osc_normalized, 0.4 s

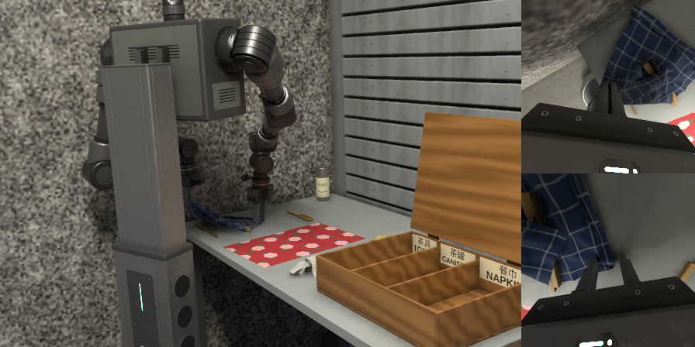R 479 58 17, 0 11 -99, 100 5 0, 36. L 306 234 97, 10 5 -99, 42 -91 0, 3. Base. Camera -1255 -1229 639, 79 58 -21, 58 -81 -6

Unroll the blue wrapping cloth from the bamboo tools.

[0.030, 0.004, -0.003, 0.000, 0.000, 0.000, 0.99, 0.000, 0.000, 0.000, 0.000, 0.000, 0.000, 0.90, 0.000, 0.000, 0.000]
